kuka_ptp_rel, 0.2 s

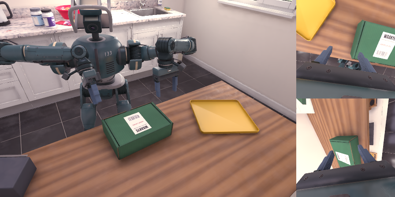R joints 120 26 -93 116 -100 74 -15, 449 3 1002, 61 23 -76, -71 -27 -65, 75. L joints 127 62 -100 106 -77 103 -116, 428 315 1005, 17 8 -98, 34 -94 -2, 80. Torso joints 245. Base. Camera 1063 93 1473, -77 17 -61, 18 98 3

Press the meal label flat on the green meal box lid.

R: PTP_REL {A1 0.65, A2 2.38, A3 1.80, A4 -4.22, A5 8.04, A6 3.00, A7 -8.04}
R: GRIP(79.8)
L: PTP_REL {A1 0.26, A2 1.34, A3 0.35, A4 -0.28, A5 -0.32, A6 0.91, A7 -1.50}
